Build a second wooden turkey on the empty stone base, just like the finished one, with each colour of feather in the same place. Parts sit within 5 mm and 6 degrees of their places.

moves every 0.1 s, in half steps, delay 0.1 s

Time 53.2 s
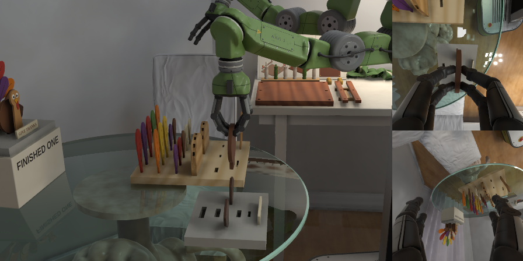C520 R511584747462583459573500432126t518426647i518574647m482574647r482426647e588566727 L522611558500600501599500485004t518511646i518490646m482489646r482510647e593567581

L512566426
L510570450
L506564471
L504552487
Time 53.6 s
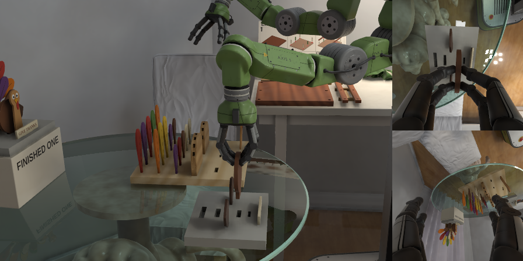C520 R511584746462583459573500432126t518426647i518574647m482574647r482426647e588566727 L524625545501600501599499485004t518511646i518490646m482489646r482510647e593574575

L504536497
L502518502
hold
hold
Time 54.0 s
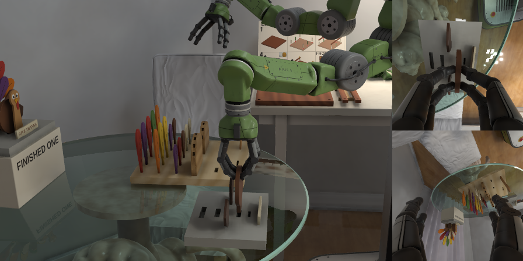C520 R511584746462583459573500432126t518426647i518574647m482574647r482426647e588566727 L524632544501600500599499485004t518511646i518490646m482489646r482510647e594578575

hold
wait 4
L502502500
L502506500500498500500
L502508500500496502500
